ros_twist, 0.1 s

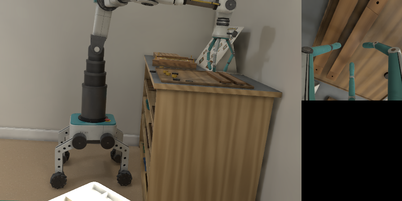R 545 -617 852, 0 0 -100, -99 16 0, 68, tips 0 -40 199, 35 20 199, -35 21 200. Base. Camera -105 -1951 1016, 24 94 -23, 97 -22 8

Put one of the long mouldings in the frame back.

twist: {linear: {x: 0.001, y: 0.003, z: 0.000}, angular: {x: 0.00, y: 0.00, z: 0.00}}
gripper: {position: 0.068}
thumb: {thumb_x: 0.000, thumb_y: 0.000, thumb_z: 0.000}
index: {index_x: 0.000, index_y: 0.000, index_z: 0.000}
middle: {middle_x: 0.000, middle_y: 0.000, middle_z: 0.000}
cmd_vel: {linear: {x: 0.000, y: 0.000}, angular: {z: 0.00}}
